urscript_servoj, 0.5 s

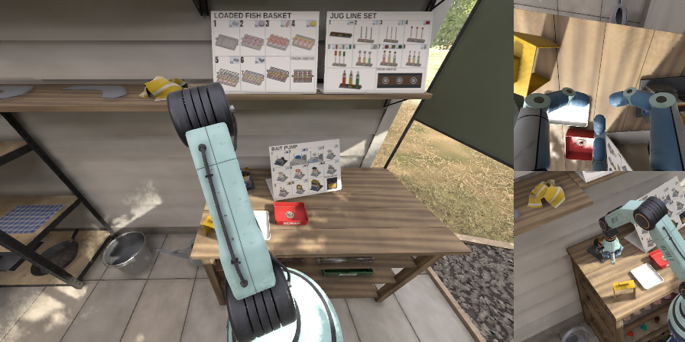R joints 73 27 104 12 47 30, 128 -470 144, 1 0 -100, -37 -93 0, 32, tips 0 -24 132, 22 11 132, -21 12 132. Torso joints 256. Base. Head -90 38. Camera -26 123 718, 0 -79 -61, -100 0 0
servoj([1.2807, 0.4705, 1.8157, 0.2104, 0.8160, 0.5280])
rq_move(197)
set_thumb([0.000, -0.024, 0.132])
set_index([0.022, 0.011, 0.132])
set_middle([-0.021, 0.012, 0.132])
set_torso([0.256])
set_base([0.000, 0.000, 0.0000])
set_head([-1.5666, 0.6552])

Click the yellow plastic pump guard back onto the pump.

servoj([1.1485, 0.2578, 2.1712, 0.2300, 0.6635, -0.1958])
set_base([0.000, 0.000, 0.0004])
